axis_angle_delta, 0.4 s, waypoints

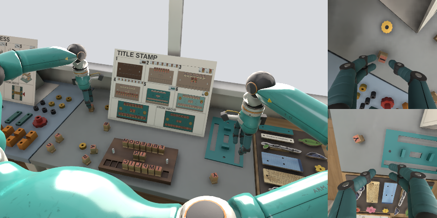R 467 -321 904, 0 0 -100, 99 15 0, 28, tips 0 -23 145, 12 22 147, -12 22 147. L 611 320 848, 0 0 -100, -85 -52 0, 27, tips 0 23 145, 12 -21 147, -12 -22 147. Base. Camera -77 -196 1451, 76 19 -63, 25 -97 1

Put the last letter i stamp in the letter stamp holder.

right position: 0.0 0.0 0.0; thumb: 0.0 0.0 0.0; index: 0.0 0.0 0.0; middle: 0.0 0.0 0.0
left position: 0.0 0.0 -1.5; rotation: 0.48 0.85 -0.23 0.1; gripper: 2.1; thumb: 0.0 -0.5 -0.1; index: 0.0 0.4 -0.1; middle: 0.0 0.4 -0.1
base: 0.0 0.0 0.0
